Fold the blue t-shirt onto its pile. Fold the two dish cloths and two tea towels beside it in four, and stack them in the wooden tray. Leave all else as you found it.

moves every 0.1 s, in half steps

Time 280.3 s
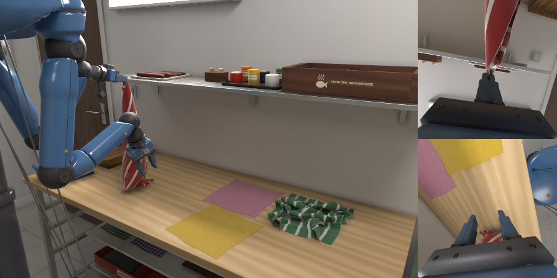C517 R438629564518594529427532439048e385595483 L405547636551527582415500553003e330594569

hold
hold
hold
hold
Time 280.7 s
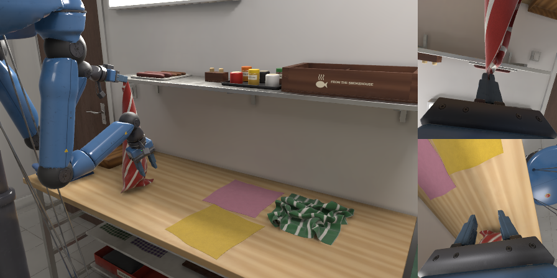C517 R438629564518594529427532439048e385595483 L405547636551527582415500553003e330594569

hold
hold
hold
hold
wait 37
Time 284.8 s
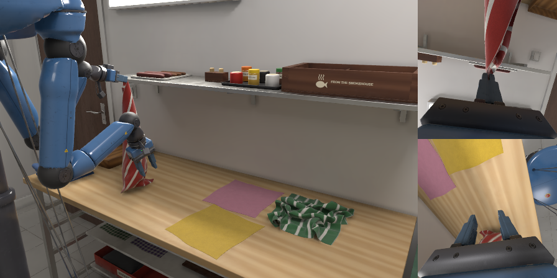C517 R438629564518594529427532439048e385595483 L405547636551527582415500553003e330594569

L499490503498500496500
L496478505499498494500
L495468507500498491500
L494458510500498487500
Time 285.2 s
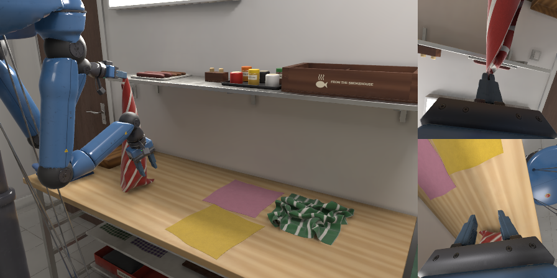C517 R438629564518594529427532439048e385595483 L404542638552524582415505552003e332593571

L491446514500498482500
L490440516499496480500
L489434517501496479500
L489434517501496479500
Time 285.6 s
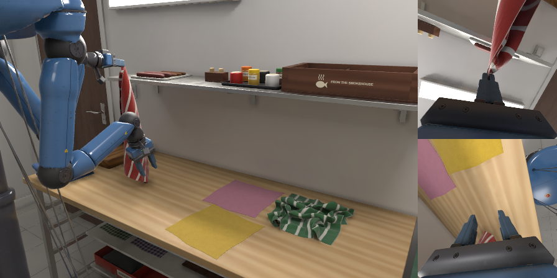C517 R438629564518594529427532439048e385595483 L402528641553517583415518550003e339590576

L489434517499496480500
L490436516499498480500
L490444514500498482500
L490454512501498484500
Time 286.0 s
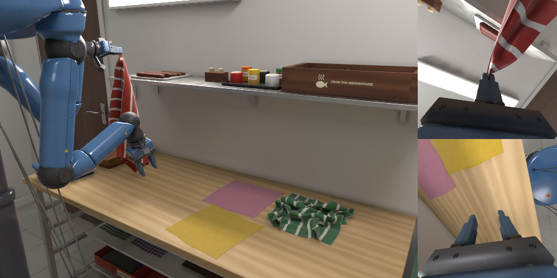C517 R438629564518594529427532439048e385595483 L400515645553510584418530548003e346585582

L493466508501498488500
L497476506500498491500
L499486503
hold
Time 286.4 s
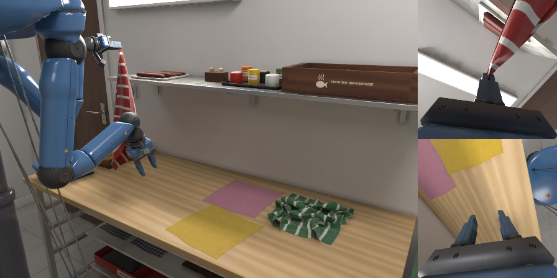C517 R438629564518594529427532439048e385595483 L399511646553507585419534548003e349583585

hold
hold
hold
hold
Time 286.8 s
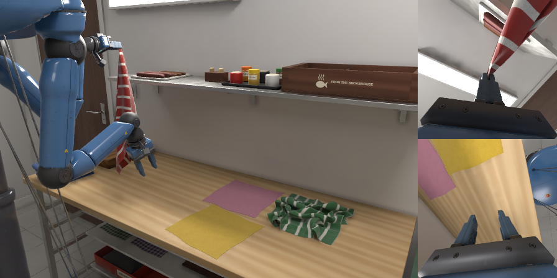C517 R438629564518594529427532439048e385595483 L399511646553507585419534548003e349583585

hold
hold
hold
hold
